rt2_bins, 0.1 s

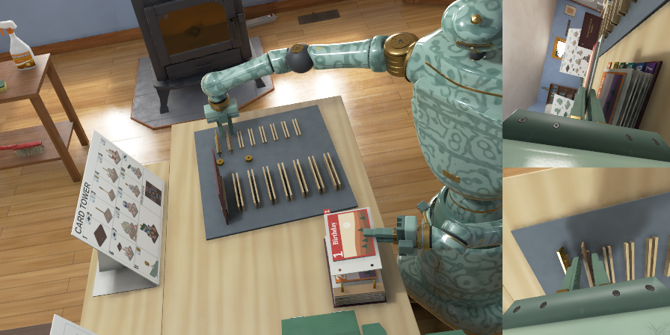R 471 -692 34, -1 -2 -100, -87 50 0, 21. L 516 12 100, 61 -79 -7, -8 3 -100, 6. Base. Camera 1203 674 1257, -37 -64 -67, -77 62 -16

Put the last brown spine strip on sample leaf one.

0 128 128 128 128 128 128 254 128 128 128 128 128 128 255 128 128 128
